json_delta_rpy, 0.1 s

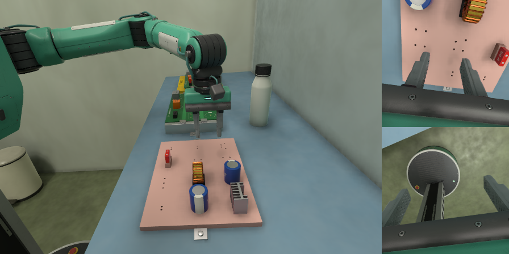R 381 -198 283, 0 0 -100, 0 -100 0, 110. L 670 169 104, 0 0 -100, -99 -17 0, 46. Base. Camera 730 -316 380, -19 86 -47, 98 18 -7

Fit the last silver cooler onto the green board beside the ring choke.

{"left": {"position": {"x": 10.8, "y": -20.2, "z": -1.4}}}
